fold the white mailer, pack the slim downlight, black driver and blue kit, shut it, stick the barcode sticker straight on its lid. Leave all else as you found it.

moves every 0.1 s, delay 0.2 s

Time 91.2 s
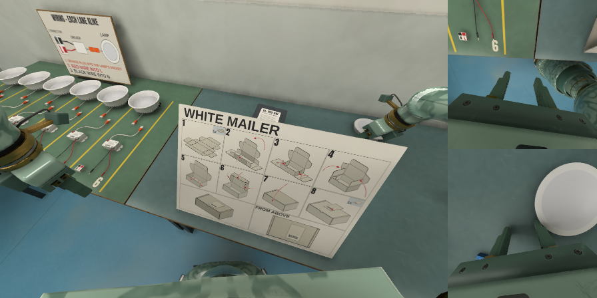C552 R633612353492596526596500527050e634535271 L417585291500600500590500456050e366528241

R505500465494515499500
R502500465494514500500
R500500465494515500500
R499500465494515500500
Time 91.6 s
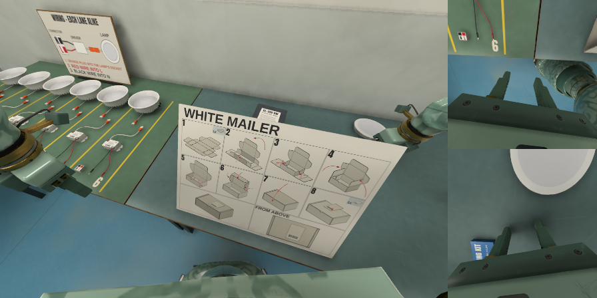C552 R637612339499598519600500505050e638535260 L417585291500600500590500456050e366528241

R497500464494514501500
R496500464494511501500
R494500464493508501500
R491500465493504502500
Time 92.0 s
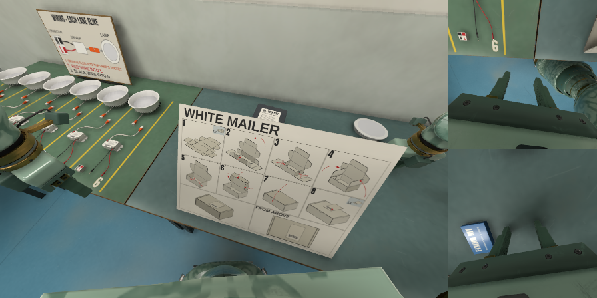C552 R637612323501599511599500484050e641537249 L417585291500600500590500456050e366528241

R489500465494501502500
R489500465495500501500e499507473
R489499466496500501500e498510472
R490499470
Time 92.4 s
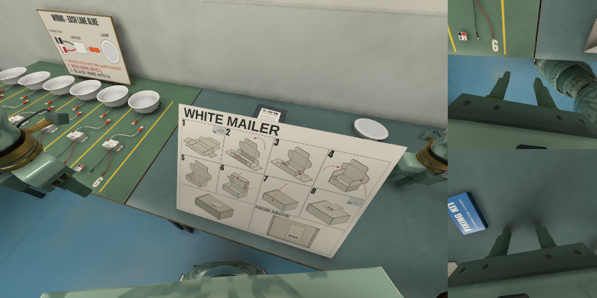C552 R633612308500600503598500478050e642539238 L417585291500600500590500456050e366528241

R492500474
R494500479
R495498486
R498487496
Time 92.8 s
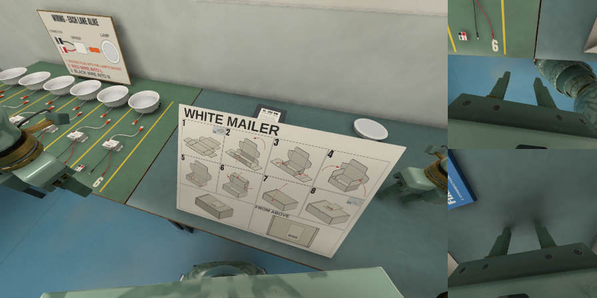C552 R630613296500600500598500478050e641543227 L417585291500600500590500456050e366528241

R501476504
R502467505e501498501
R500462500e501500498
R496464487
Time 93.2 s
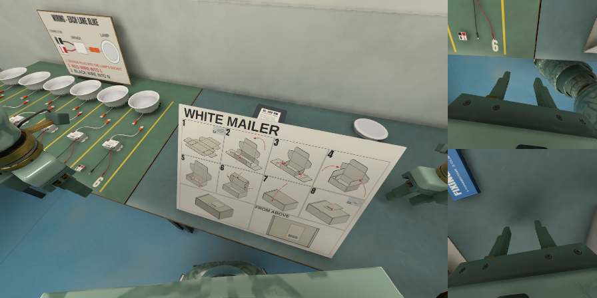C552 R629606295500600500598500478050e640542223 L417585291500600500590500456050e366528241

R493470476
R494482481
hold
hold
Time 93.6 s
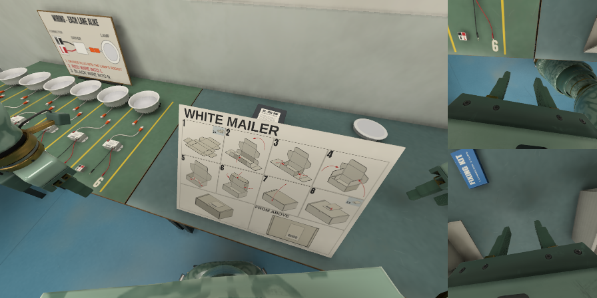C552 R628592289500600501598500478050e639542218 L417585291500600500590500456050e366528241

hold
hold
B505499502
R500500499 B512498506
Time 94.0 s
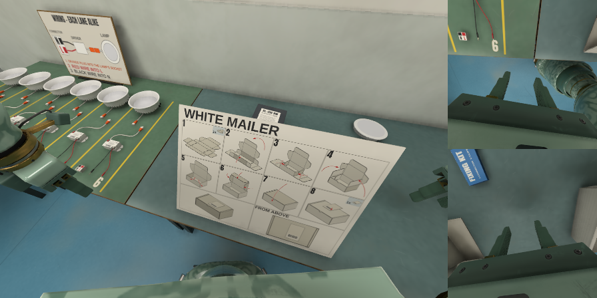C552 R627592288500600500598500478050e639542216 L417585291500600500590500456050e366528241

B517497510
B519496511
B518497510
B513498507
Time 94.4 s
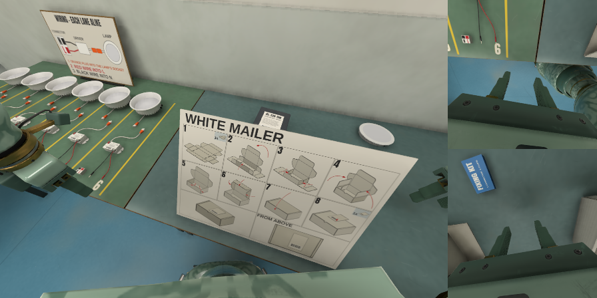C552 R627592288500600500598500478050e639542214 L417585291500600500590500456050e366528240

hold
hold
hold
hold
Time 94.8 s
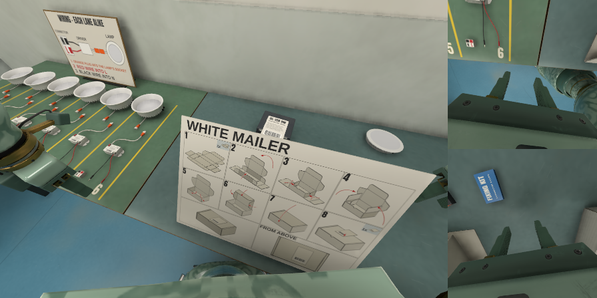C552 R627592288500600500598500478050e639542216 L417585291500600500590500456050e366528241

hold
hold
hold
R507501516503501499500
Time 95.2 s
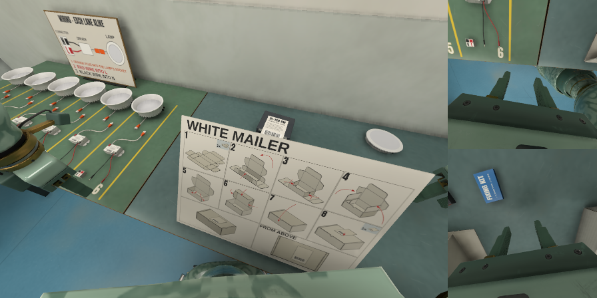C552 R627592288500600500598500478050e639542216 L417585291500600500590500456050e366528241

R515503533507502498500
R518503541508502498500
R519503542508502497500e504501525 Le499500500
R519502543509502497500e503501526
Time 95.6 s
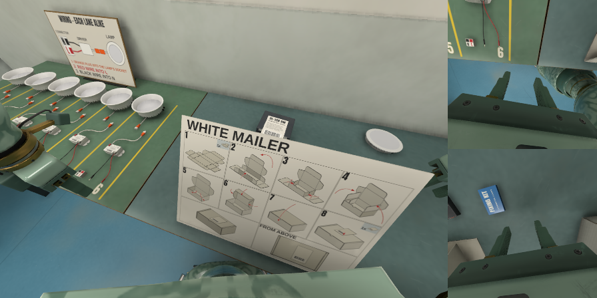C552 R630592295501600504597500477050e640541221 L417585291500600500590500456050e366528241

R520502544509502497500
R520503544509502497500
R520502544509502497500
R519502543509502497500
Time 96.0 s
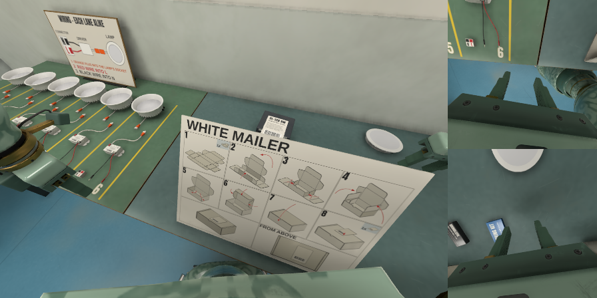C552 R639594316505598517596500473050e642541232 L417585291500600500590500456050e366528241

R519502543509502497500
R520502543510501497500
R520502542510501497500
R517501537509502497500
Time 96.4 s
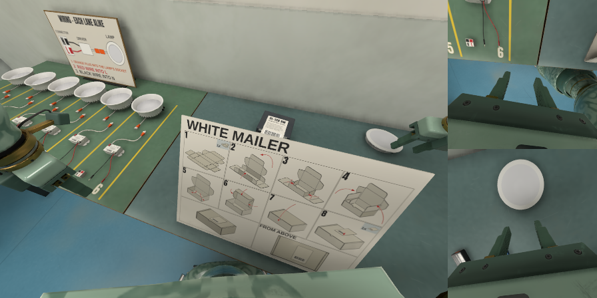C552 R647595334509596528596500470050e642537245 L417585291500600500590500456050e366528241

R513500530508502497500
R508500517506501498500
hold
R501499500
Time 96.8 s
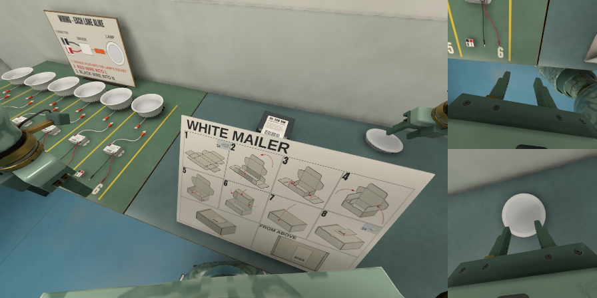C552 R654595349513591539595500468050e640535255 L417585291500600500590500456050e366528241

hold
R501500502
R505503513
R510506525500501499500e491494530
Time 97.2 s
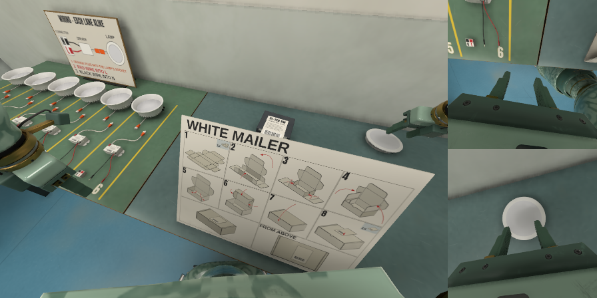C552 R654595349513591540595500468050e640535256 L417585291500600500590500456050e366528241

R513508533501501499500e486494539
R514507537
R515510537
R514513535
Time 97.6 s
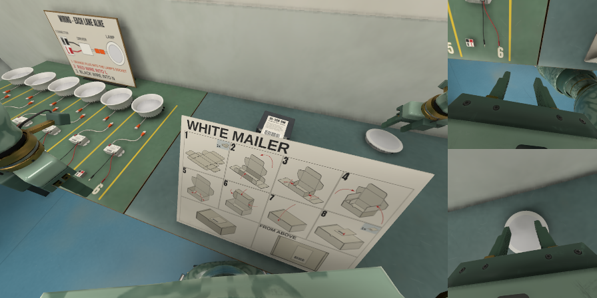C552 R658599361514591540595500468050e636534267 L417585291500600500590500456050e366528241

R509520523501500499500
R504524511
R503520503
R501515500501501499500
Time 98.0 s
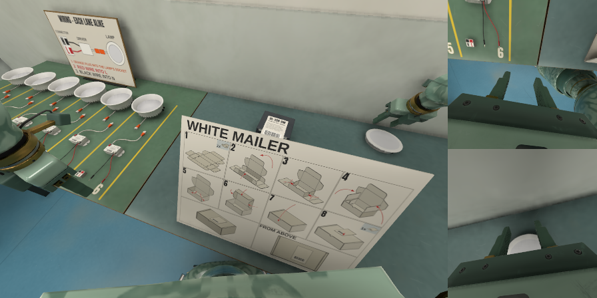C552 R663606373514590540595500468050e625539286 L417586291500600500590500456050e366528241

R498508494
R496502485
R493499479
R491500475
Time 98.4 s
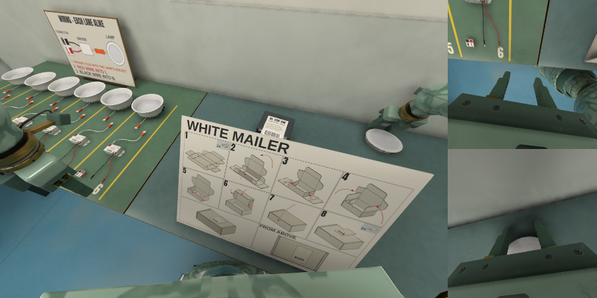C552 R663612372515590541594499467050e624543287 L417586291500600500590500456050e366528241

R489501470498500501500
R489501468495500502500
R492500479
R497500492
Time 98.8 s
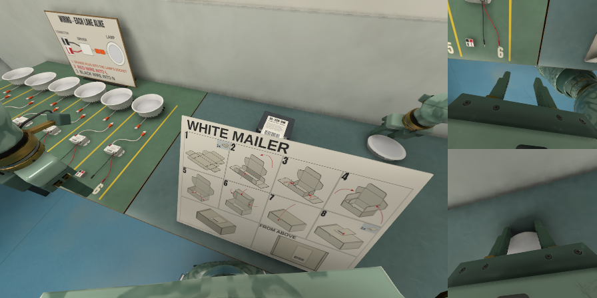C552 R659612360515591540594499467050e633538274 L417586291500600500590500456050e366528241

R499500499499500501500
R500500499499500501500
Re499496503
hold
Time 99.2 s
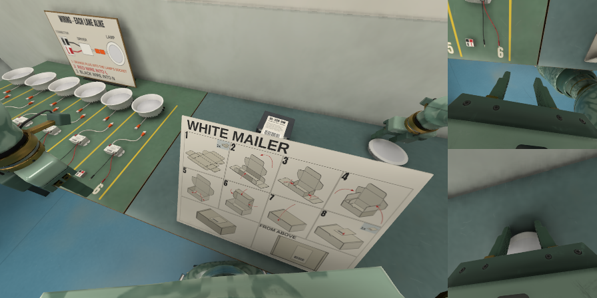C552 R657612357514592537594500467050e635537269 L417586291500600500590500456050e366528241

hold
R500500500
R500500499
R497499492498500501500
R494499483497500501500
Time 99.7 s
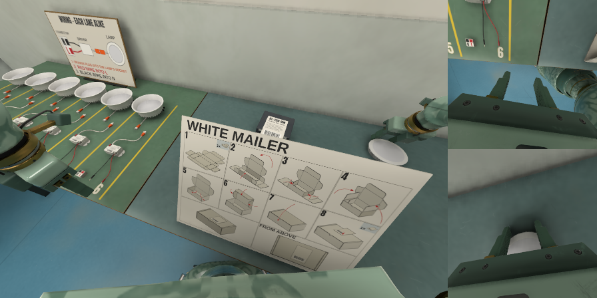C552 R657612357513592537594500467050e635536270 L417586291500600500590500456050e366528241

R492500477496500501500
R491500475495500502500
R491500475495500502500
R491500474495500502500
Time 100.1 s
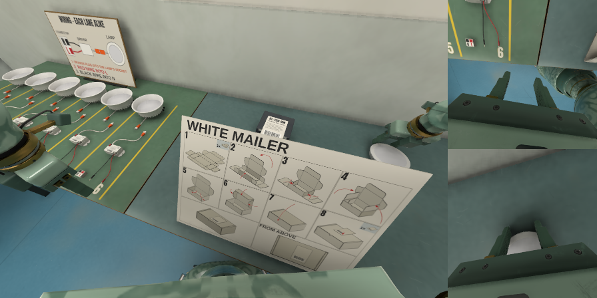C552 R655612350512594533594499467050e637536265 L417586291500600500590500456050e366528241

R489501469494500503500
R488501466493500503500
R487500464493500503500
R487500464493500503500
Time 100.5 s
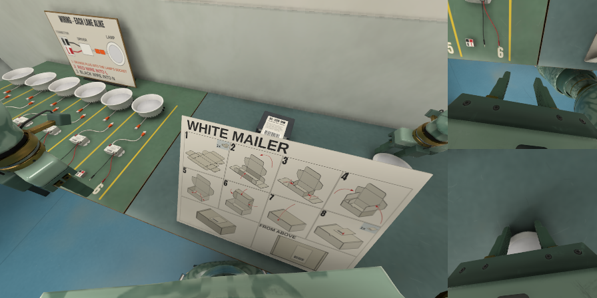C552 R651612337509596525594500467050e640536256 L417586291500600500590500456050e366528241

R487501464493500503500
R487501464493500503500e501507476
R487500465493500503500e501508476
R487500464493500503500
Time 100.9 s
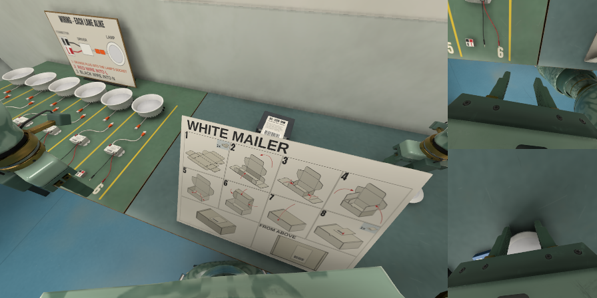C552 R646613324506598517594500467050e642538245 L417586291500600500590500456050e366528241

R487500464492500503500
R487501464492500503500
R487501464494500502500
R487500464496500501500e497505472
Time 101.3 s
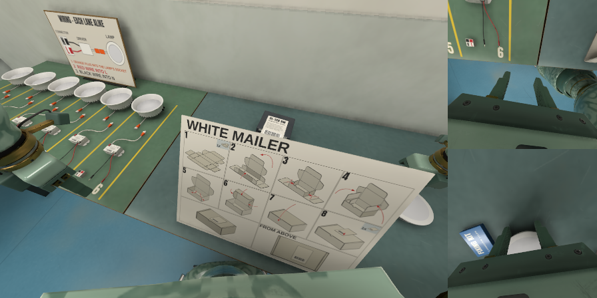C552 R640612307502600506594500467050e642540234 L417585291500600500590500456050e366528241

R487499465498500501500e495508469
R488500467
R489500470
R491500474
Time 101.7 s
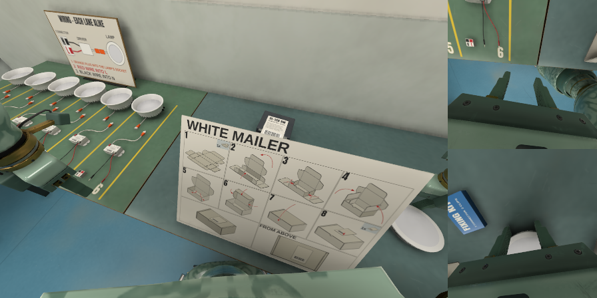C552 R635613292501600501594499467050e640542222 L417585291500600500590500456050e366528241

R493500480
R495498486e495502488
R498488496e498500495
R501476504e501495503
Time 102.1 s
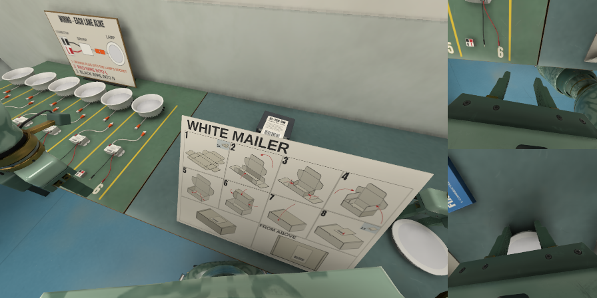C552 R631613282501600501594499467050e637542211 L417586291500600500590500456050e366528241

R502467505e502491504
R500463500e500491499
R495464486e494492485
R491471476e490493478
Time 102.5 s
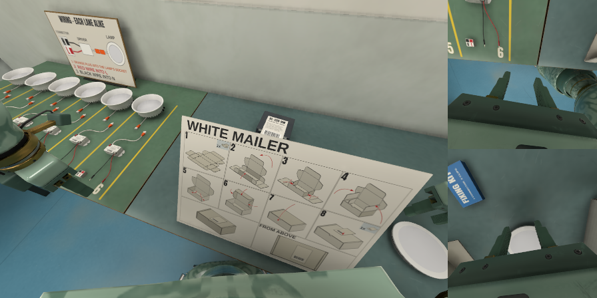C552 R631602283501600501595499467050e637542210 L417586291500600500590500455050e366528241

R493482481e492494484
Re497498494
hold
hold
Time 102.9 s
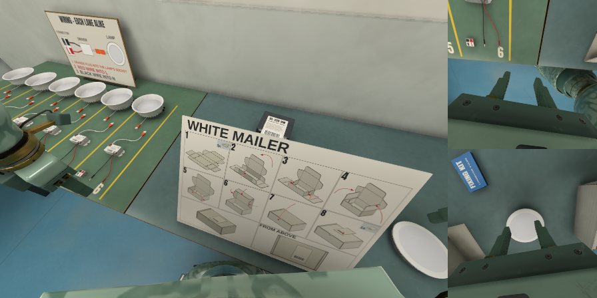C552 R629592275501600501594499467050e634538203 L417585291500600500590500456050e366528242

hold
R500499499 B493499500
B480497499
B466495499
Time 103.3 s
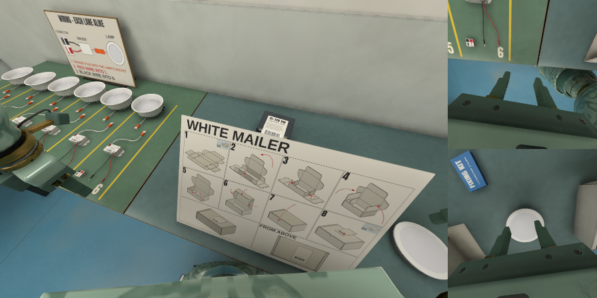C552 R629591275501600501595499467050e634538202 L417585291500600500590500456050e366528241

B455493498
B447492498
B442491498
B440491498
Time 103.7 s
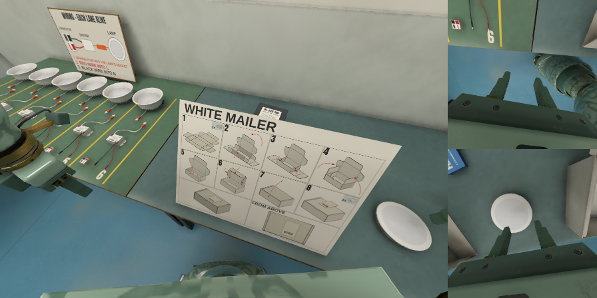C552 R629591275501600500595499467050e633538205 L417585291500600500590500456050e365528244

B442491497
B449492498
B459494499
B471496499
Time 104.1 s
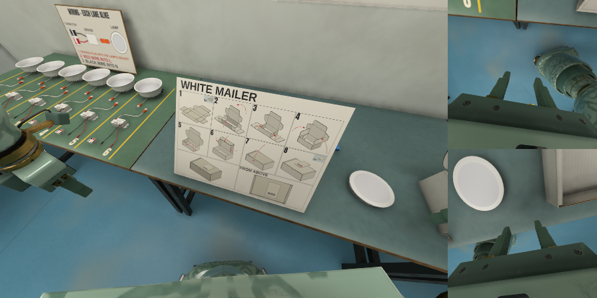C552 R629591275501600501595500467050e633538206 L417585291500600500590500456050e365528244

B485498499
B495498499
B499495499
B498492500
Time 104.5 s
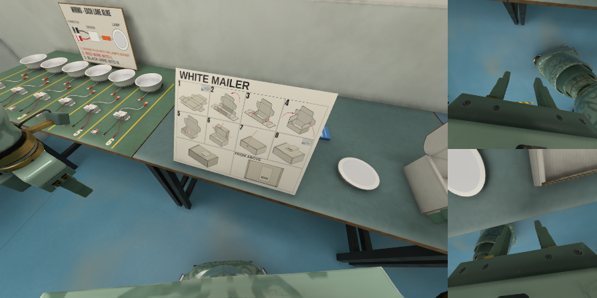C552 R629591275501600501595500467050e633538203 L417585291500600500590500456050e366528242

B497488499
B496484498
B494480498
B493477498
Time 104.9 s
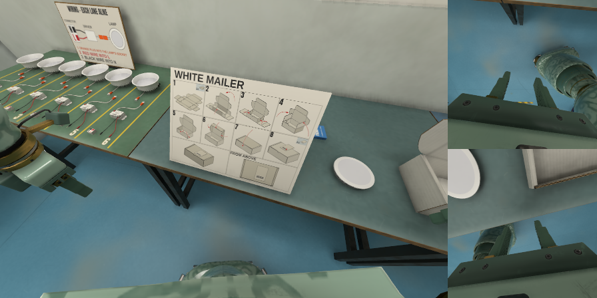C552 R629591275501600501595499467050e633538203 L417585291500600500590500456050e365528241

B492473498
B491470498
B490467497
B489464497
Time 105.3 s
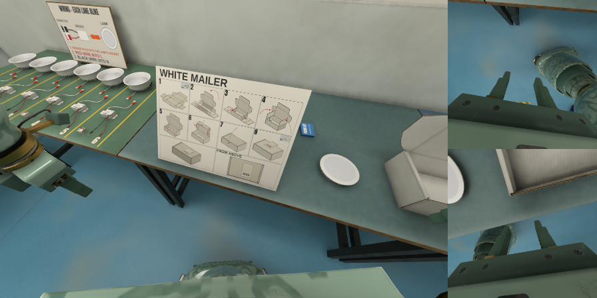C552 R629591275501600501595499467050e632538203 L417585291500600500590500456050e364528241

B488461497
B487458496
B486456496
B485454496
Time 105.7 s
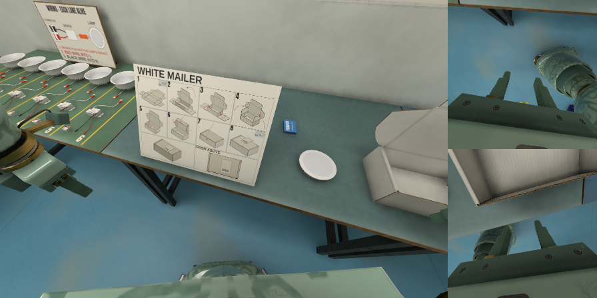C552 R629591275501600501595499467050e631538203 L417585291500600500590500456050e364528241

B485452495
B485451495
B485450496
B484449496
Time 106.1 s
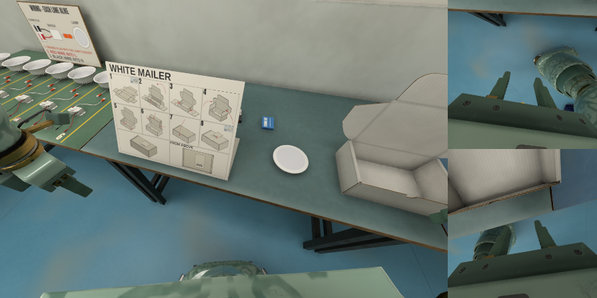C552 R629591275501600501595499467050e631538203 L417585291500600500590500456050e363528242

B484449495
B484448495
B484449495
B484450496
